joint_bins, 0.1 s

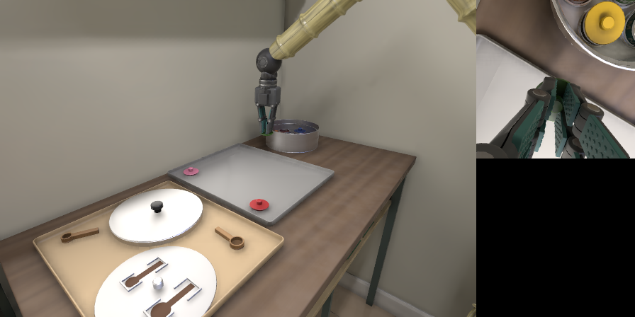R joints 142 8 -10 90 0 -52 82, 802 -390 113, 0 1 -100, -100 10 0, 11. Torso joints 480. Base. Camera 547 554 408, 34 -85 -40, -93 -36 -1

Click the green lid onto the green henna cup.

131 132 124 129 126 127 124 0 128 128 128 128
